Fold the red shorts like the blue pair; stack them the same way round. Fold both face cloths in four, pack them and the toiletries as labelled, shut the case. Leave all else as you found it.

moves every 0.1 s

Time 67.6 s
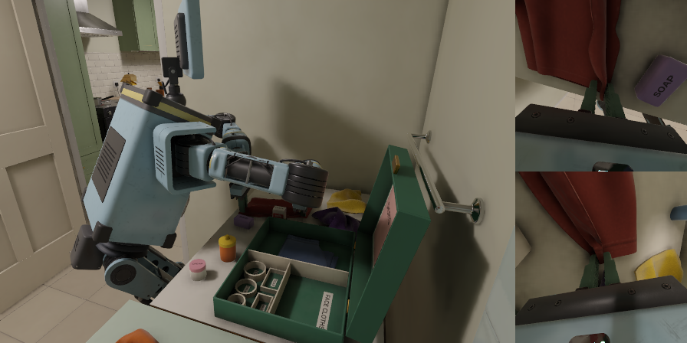C521 R548647501515589544531453583016e531573404 L488647507505599513466514407017e465574572

hold
hold
R500500500500500500508 L500500500500500500509
R500500499 L499500499
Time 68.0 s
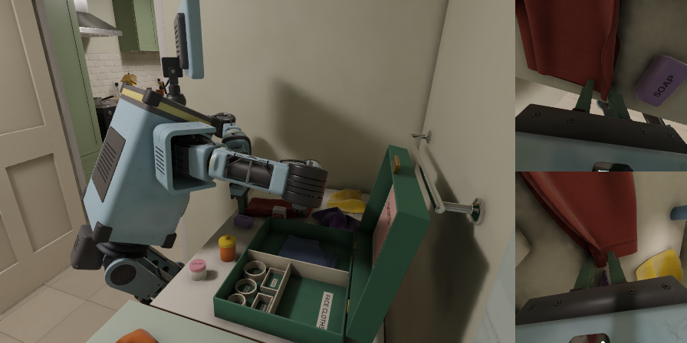C521 R548647501515589544531453583024e531573404 L488647507505599513466514407026e465574572

hold
R499500499
hold
hold
hold
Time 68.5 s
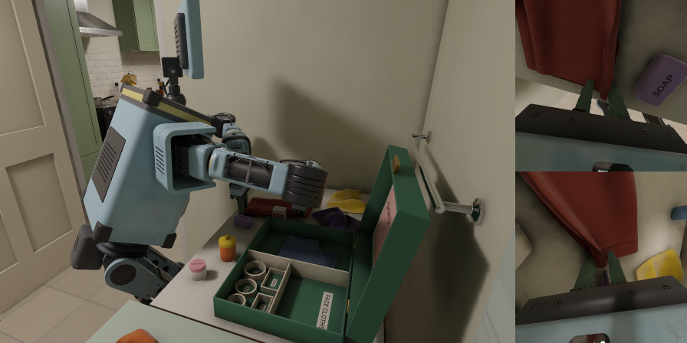C521 R548647501516589544531453583024e531573403 L488647507505599513466514407026e465575572

R498491495 L500492499
R497482491 L499483497
R496479490 L499479497
R496481492 L499480498
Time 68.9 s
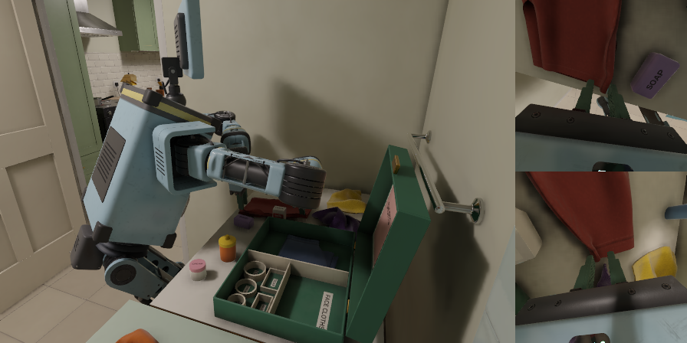C521 R547641498516588544531453583023e528572399 L487641506505599513466514407026e465572572

R498483494 L500479500
R499485497500501500503 L500479501499500500500
R500487499498506503500 L501478504498500500500
R501489500496512506503 L502477507497500501500
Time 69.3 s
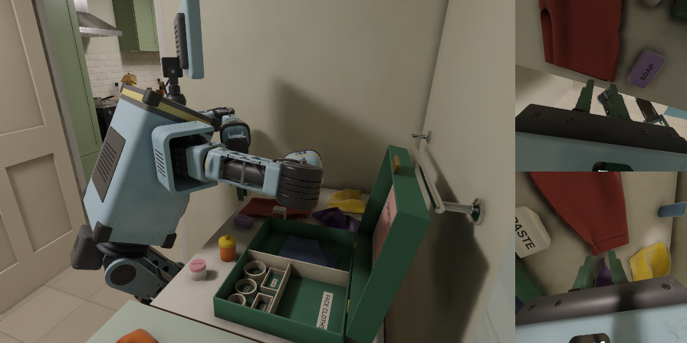C521 R546634496516589542535455582027e527570397 L488631507505599512466513407026e465567574

R502489502496514507500 L503475513497500502500
R502490503495514507500e509491514 L504474519497500502503
R502490504495514507500 L506473523497500501500
R502490505495514507503 L507474526497500501500
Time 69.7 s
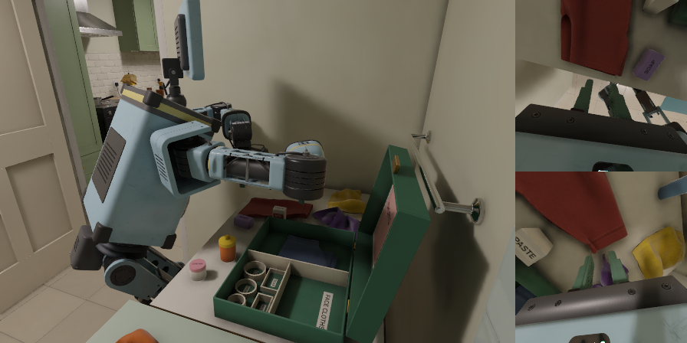C521 R547629497514593533556465575027e530567403 L489620514503600507466508406029e461563583

R503491506496514507500 L507475527497500501500
R503493506496514507500 L506479527496500502500
R503494506495515507500 L506482525496500502500
R503495506495515507504 L506485523497500501500
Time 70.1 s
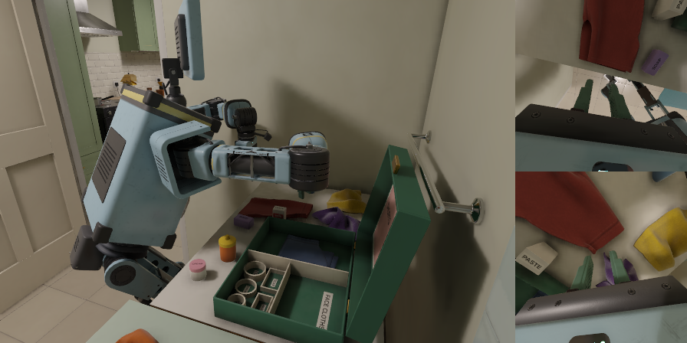C521 R548626500511597523575477562030e534564410 L492610526500600501465501406029e455560593

R502497506496514507500 L505489521
R502498505496514507500 L504491519
R502499505496515505500 L503492518
R503500505497516503503 L503493518
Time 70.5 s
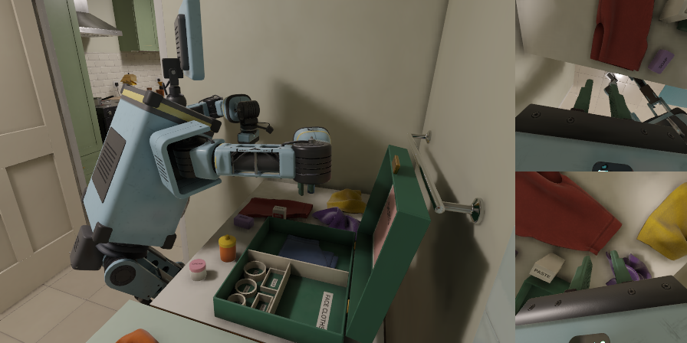C521 R549625502506599515589488545034e536563417 L494606534500600500465500406029e451559598

R502500505498516502500 L503494518
R502500505497516502500 L503494517
R502501505497516503500e503494512 L503494517
R502501505498516503500e503496512 L503495517
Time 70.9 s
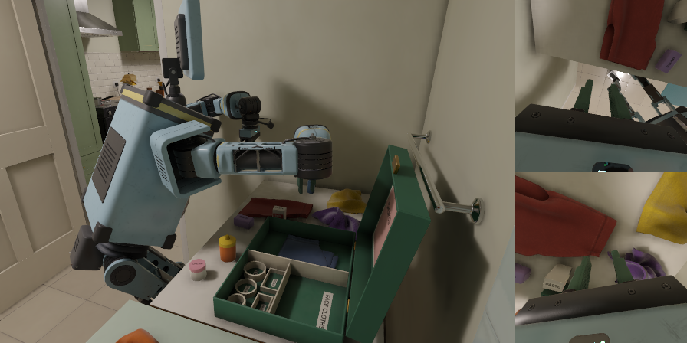C521 R550625504505599510597493522037e538562422 L495603542500600500465500406029e448557602

R502501505498516502500e503498511 L503496516e493498507
R502502504497516502504 L502497515e494498506
R503498506498515502500 L502494515e493495506
R502502504497516503503 L501499515
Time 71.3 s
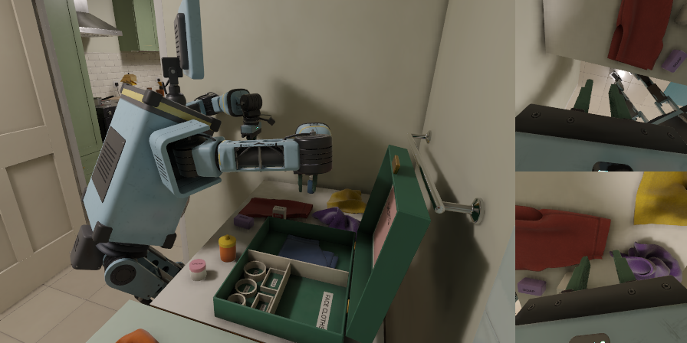C521 R551625507504600506600496498041e539561427 L496601549500600500465500406029e444556606

R502501505497516503500 L502499514
R501502505498516502500 L501499513
R501502505498516502500 L500499508
R502502504498515502500
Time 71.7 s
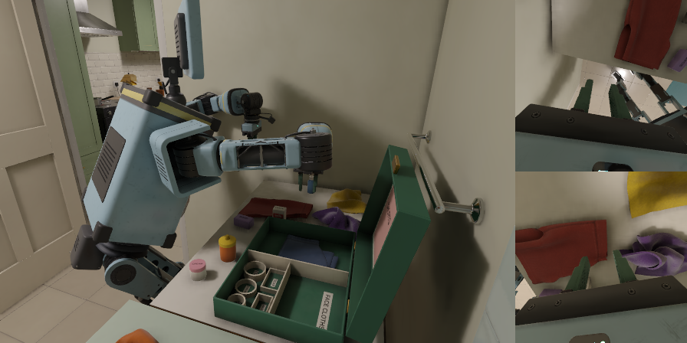C521 R551626509501600501596500473042e540561431 L497601554500600500465500406029e442557608

R501501503498509502500
hold
R500500500500500500500
hold
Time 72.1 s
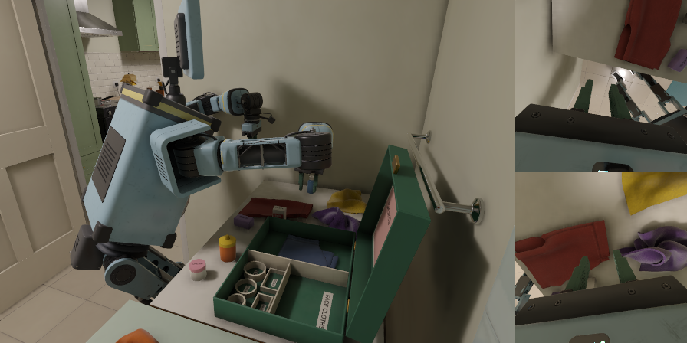C521 R552626510499600500594501466042e540561433 L497601554500600500465500406029e442557608

R500502500
R499515498501500501500
R497529496501500502500
R497533496501500503500
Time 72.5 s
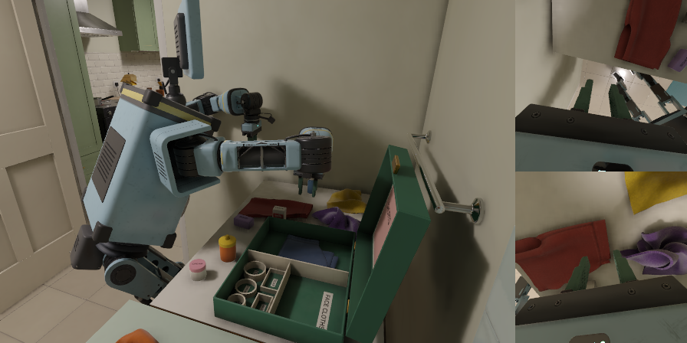C521 R551633509498600500594502466042e540565432 L497601554500600500465500406029e442557608

R497529497501500503500
R497525497501500503500
R498521498501500502500
R500517499501500501500e500505501
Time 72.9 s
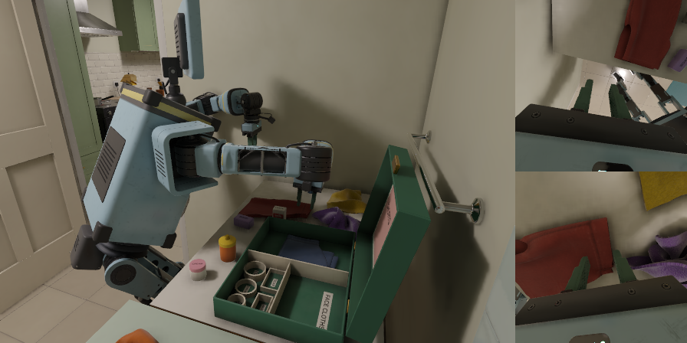C521 R550644508493600502594507466042e540570432 L497601554500600500465500406029e442557608

R500514500
R500511500
R500510500
R500507500
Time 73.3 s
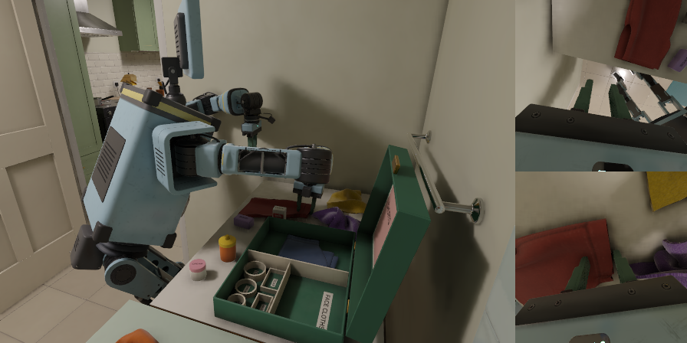C521 R550649508493600502594507466042e540572433 L497601554500600500465500406029e442557608

R500505500
hold
hold
R500502500500500500497
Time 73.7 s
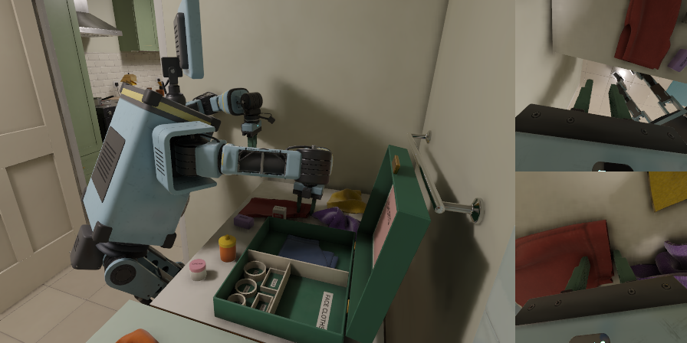C521 R550650508493600503594507466041e540572433 L497601554500600500465500406029e442557608

hold
hold
R500502499500500500496
hold
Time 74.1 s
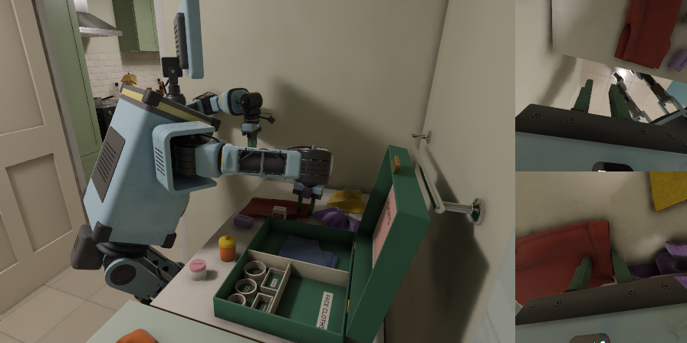C521 R550650508493600503594508466036e540572433 L497601554500600500465500406029e442557608

R500503500499500500497
hold
R500502499500501500497
hold
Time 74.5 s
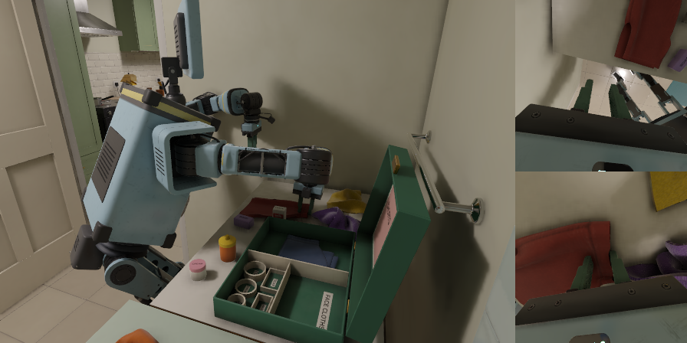C521 R550650508492600503594508466031e540573433 L497601554500600500465500406029e442557608

R501503499499500499500
hold
R501503499500500500495
R501503499500500500500
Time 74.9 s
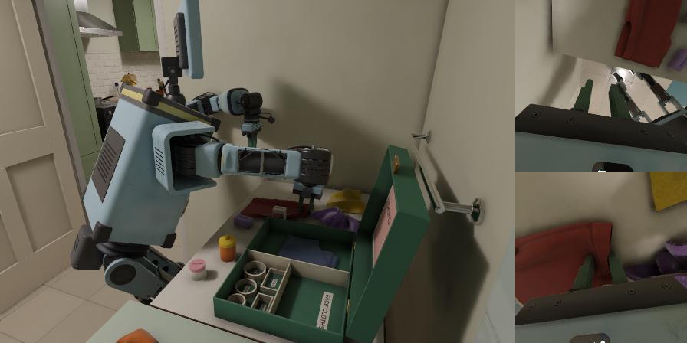C521 R550650508493600503594508466026e540573433 L497601554500600500465500406029e442557608

hold
hold
R500503499499500499495
hold
R501503499
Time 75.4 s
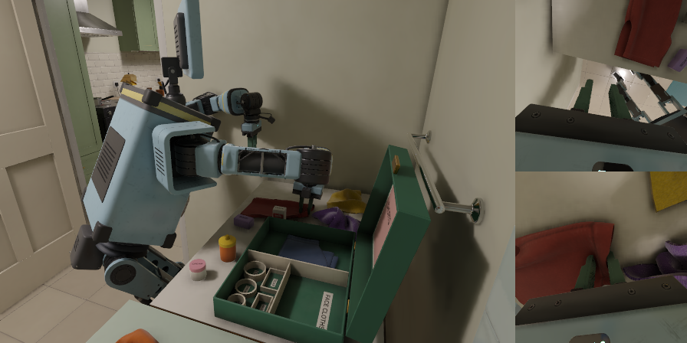C521 R550650508493600503594507466022e540572433 L497601554500600500465500406029e442557608

R501503499500500500496
hold
hold
R500503499499500500495
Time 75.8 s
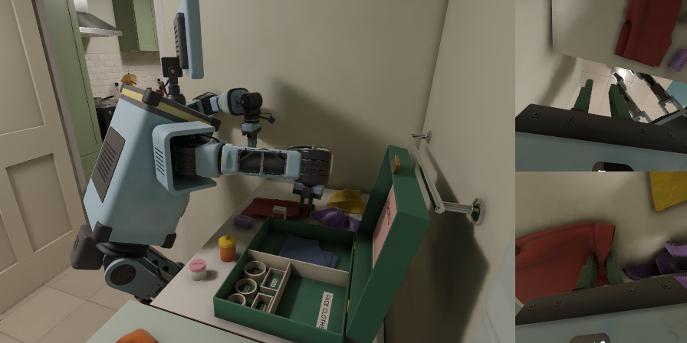C521 R550650508493600503594508466018e540573433 L497601554500600500465500406029e442557608

hold
hold
R501503499499501500495
hold
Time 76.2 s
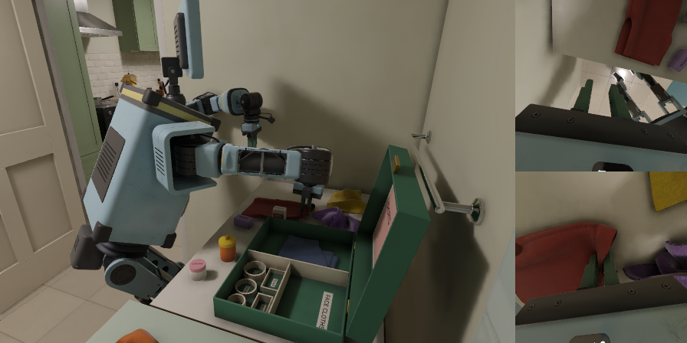C521 R550650508493600503594508466010e540572433 L497601554500600500465500406029e442557608

R500504499500500500500
R500504499500500500497
hold
hold
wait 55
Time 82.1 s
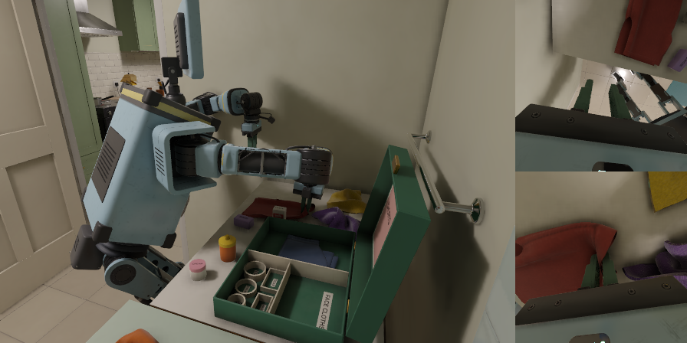C521 R550650508493600503594508465008e540573433 L497601554500600500465500406029e442557608

R499497500499500499500
R499490502498500497500
R499484503499500497500
R499481504499500497500
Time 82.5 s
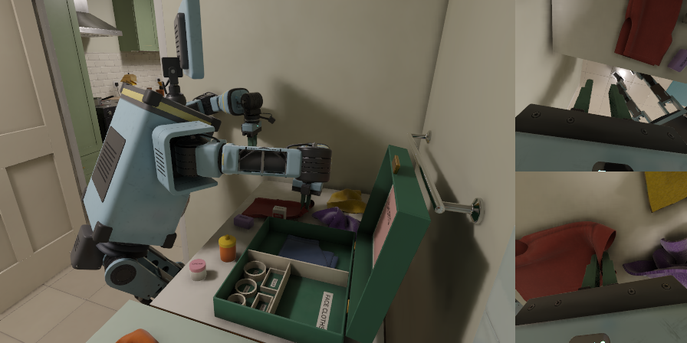C521 R550646509496600501594504465007e540570433 L497601554500600500465500406029e442557608

R499480503499500497500 L500500500
R498479504499499497500
R498478504499497499500e500486502
R497476506500495500500
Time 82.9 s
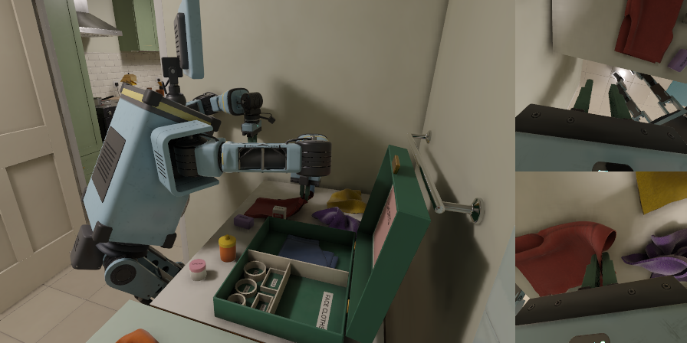C521 R549637510499600500595501467007e541566434 L497601554500600500465500406029e442557608

R496475506500495500500
R496473507500495500500
R496471507500494500500
R496471507500494500500
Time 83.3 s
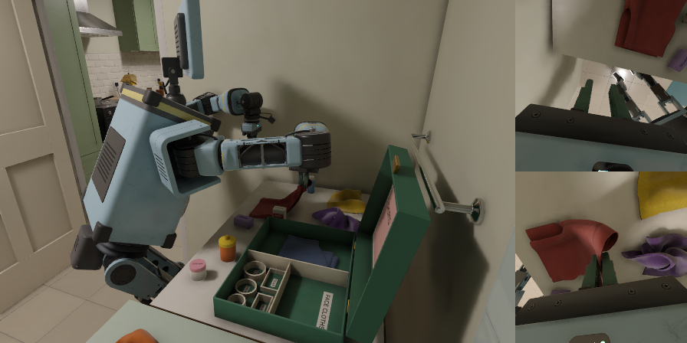C521 R547625513500600500597500475007e540561436 L497601554500600500465500406029e442557608

R495471507500494500500
R496469507500494500500
R496470505500494500500
R497470505500495500500e498484505 Le500499500
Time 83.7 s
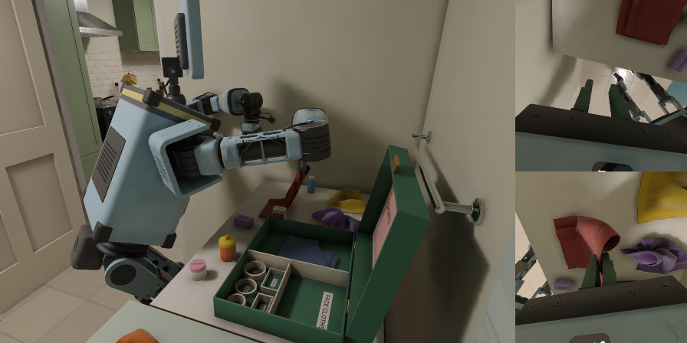C521 R545611516500600500599500484007e540555438 L497601554500600500465500406029e442557608

R497472503500495500500
R498472502500494500500
R500473501500491500500
R500474500500488500500
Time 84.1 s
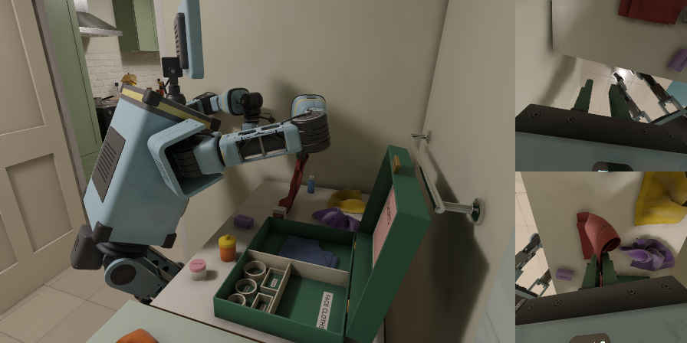C521 R544599517500600500600500494007e539550439 L497601554500600500465500406029e442556608

R500474499500486500500
R500474499500486500500
R501475499500487500500
R501476498500487500500
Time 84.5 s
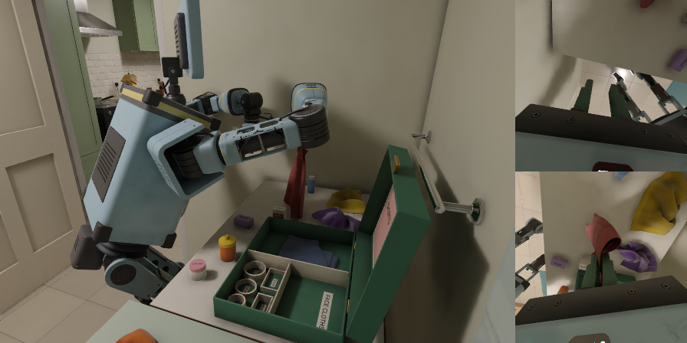C521 R545588516500600500599500515007e538546440 L497601554500600500465500406029e442556608

R500476497500487500500
R500475496500487500500e496488500
R501476496500487500500
R502476495500486499500
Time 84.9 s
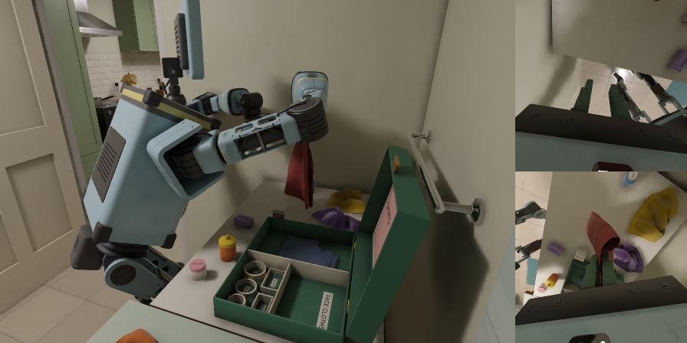C521 R545577515499600500594501534007e536542440 L497601554500600500465500406029e442557608

R502476494500486500500
R502479494500488500500
R502488496500493500500
hold
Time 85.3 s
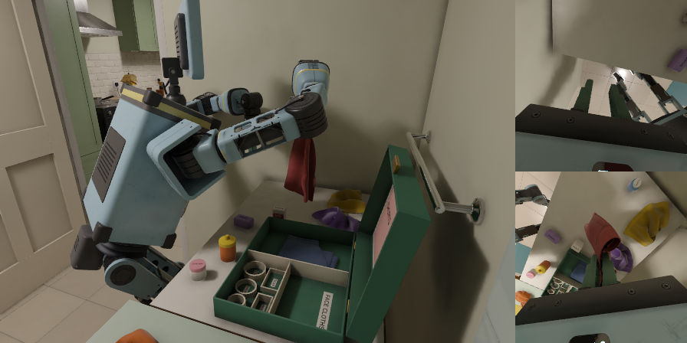C521 R546569512499600500587500550007e536539439 L497601554500600500465500406029e442557608

R500499500
hold
hold
hold
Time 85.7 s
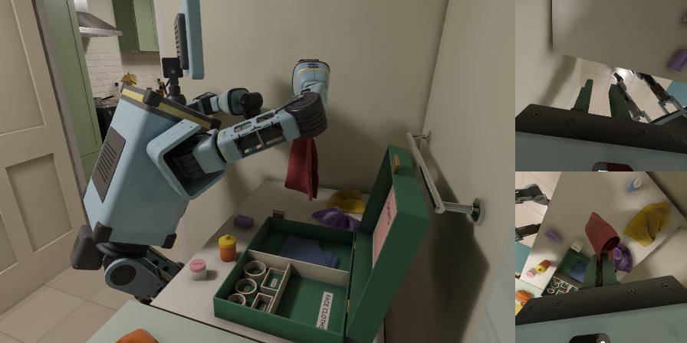C521 R546568512499600500587501550007e536539439 L497601554500600500465500406029e442557608

hold
hold
hold
hold
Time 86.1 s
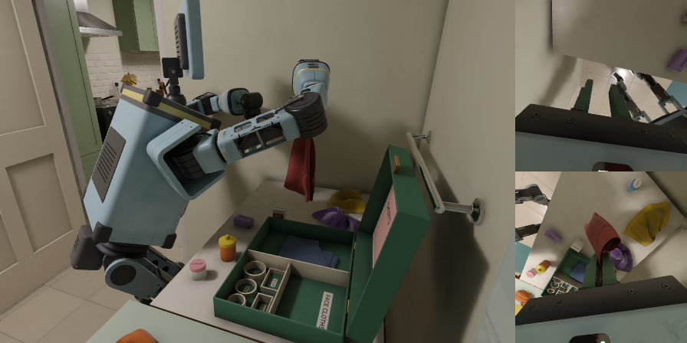C521 R546568513499600500587501550007e536539439 L497601554500600500465500406029e442557608

hold
hold
hold
hold
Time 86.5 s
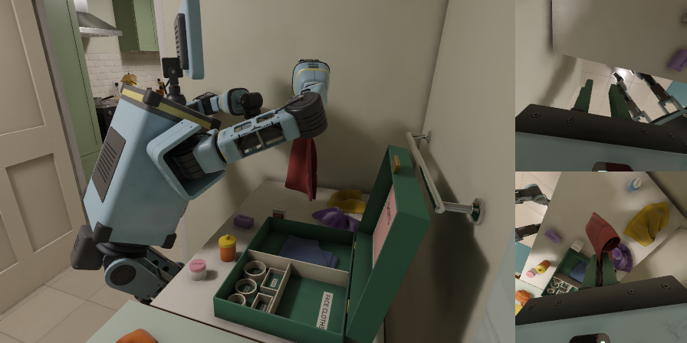C521 R546568513499600500587501550007e536539439 L497601554500600500465500406029e442557608

hold
hold
hold
hold
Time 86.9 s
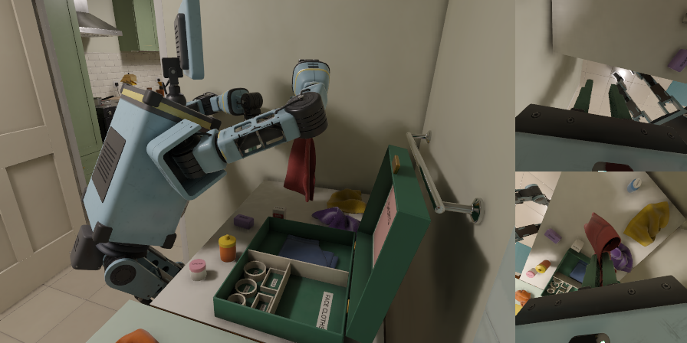C521 R546568513499600500587501550007e536539439 L497601554500600500465500406029e442557608

hold
hold
hold
hold
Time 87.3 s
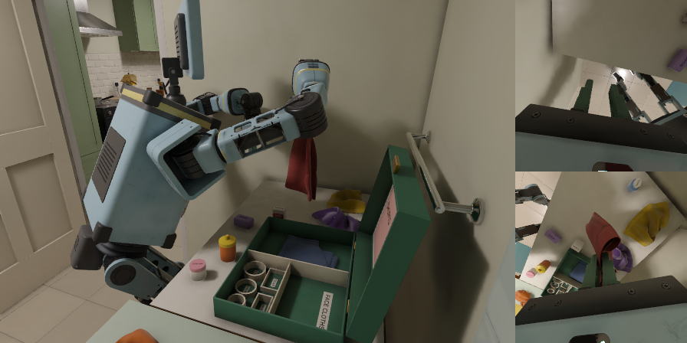C521 R546568513499600500587501550007e536539439 L497601554500600500465500406029e442557608

hold
hold
hold
hold
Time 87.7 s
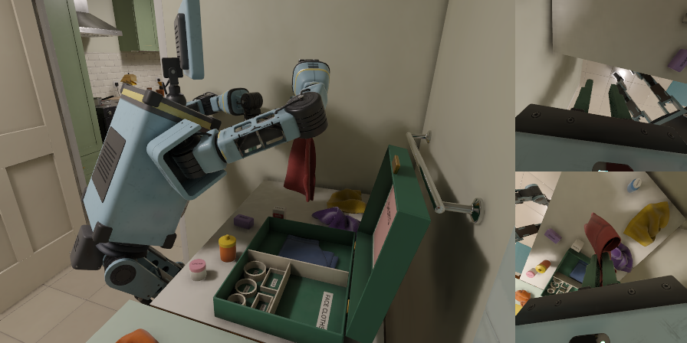C521 R546568513499600500587501550007e536539439 L497601554500600500465500406029e442557608

hold
hold
hold
hold
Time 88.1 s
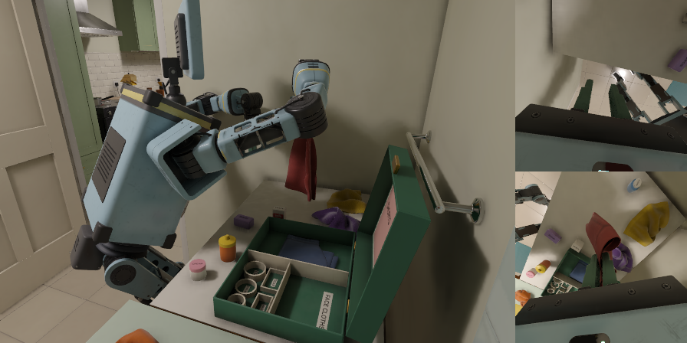C521 R546568513499600500587501550007e536539439 L497601554500600500465500406029e442557608

hold
hold
hold
hold
